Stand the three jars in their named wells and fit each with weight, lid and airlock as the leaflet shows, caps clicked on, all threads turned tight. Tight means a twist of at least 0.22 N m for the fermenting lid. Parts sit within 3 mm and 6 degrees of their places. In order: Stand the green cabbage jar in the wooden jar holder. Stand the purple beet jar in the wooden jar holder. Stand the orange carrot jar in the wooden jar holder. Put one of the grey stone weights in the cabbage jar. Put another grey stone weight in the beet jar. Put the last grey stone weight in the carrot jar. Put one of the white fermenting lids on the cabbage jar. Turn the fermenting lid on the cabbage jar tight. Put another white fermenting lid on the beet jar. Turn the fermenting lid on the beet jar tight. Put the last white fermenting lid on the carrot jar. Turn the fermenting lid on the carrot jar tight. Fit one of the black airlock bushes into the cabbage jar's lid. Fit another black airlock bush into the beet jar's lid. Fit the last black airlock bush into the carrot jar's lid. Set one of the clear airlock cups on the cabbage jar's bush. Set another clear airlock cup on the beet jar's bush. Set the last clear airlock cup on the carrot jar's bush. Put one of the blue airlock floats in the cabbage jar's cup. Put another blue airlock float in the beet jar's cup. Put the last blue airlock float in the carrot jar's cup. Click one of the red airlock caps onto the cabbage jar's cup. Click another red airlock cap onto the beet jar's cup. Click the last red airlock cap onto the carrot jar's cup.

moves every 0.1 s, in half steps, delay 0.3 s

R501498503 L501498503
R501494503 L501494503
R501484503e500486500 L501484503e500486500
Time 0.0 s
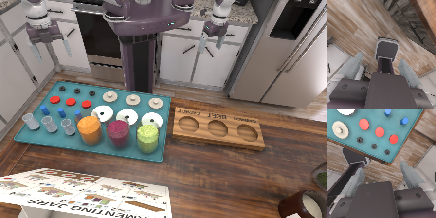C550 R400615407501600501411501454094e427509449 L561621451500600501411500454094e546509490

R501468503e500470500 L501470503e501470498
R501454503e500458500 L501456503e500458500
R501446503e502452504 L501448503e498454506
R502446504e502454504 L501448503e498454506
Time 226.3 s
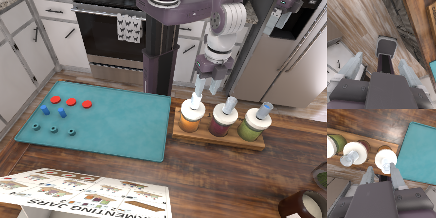C550 R535605360501600497403500475042e522492401 L620588444499600501423500437094e596478481

R374528511501532503500
R373532512501532503500
R373534512501532503500
R373536512501532503500
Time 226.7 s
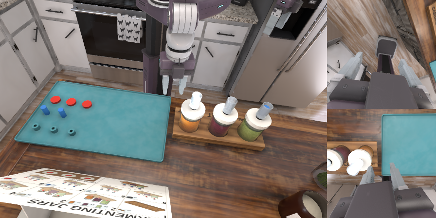C550 R509608362501600498400501497042e508491401 L620588444499600501423500437094e596478480

R373536512501532503500
R373536512501532503500
R373534512501532503500
R373534512501532503500
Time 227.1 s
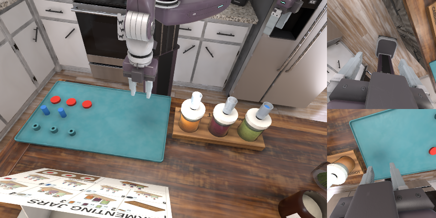C550 R483615364501600498402501520042e492496398 L620588443499600501423500437094e596478480

R374534511501532503500
R373536512501530503500
R373536512501530503500
R373534512501532503500
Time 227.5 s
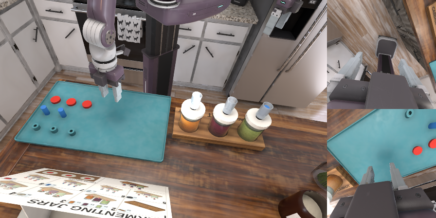C550 R460622366501600499408501539042e475503397 L620588443500600501423500437094e596478480

R377534513499532502500
R384536513499530502500
R398536510501526503500
R414536508501520503500
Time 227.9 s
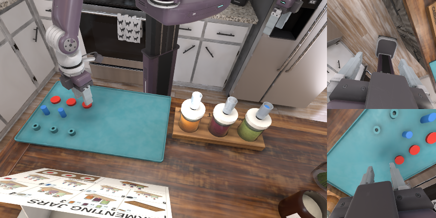C550 R431631368501600500421500561042e459514398 L620588443500600501423500437094e596478480

R434534507499516502500
R453534505499512502500
R472528503501508503500
R487518501
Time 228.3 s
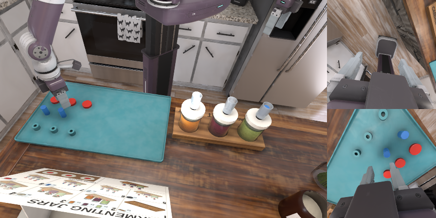C550 R411638370501600500432500573042e447528401 L619588444500600501423500437094e596478481

R494508501
hold
hold
R502498501
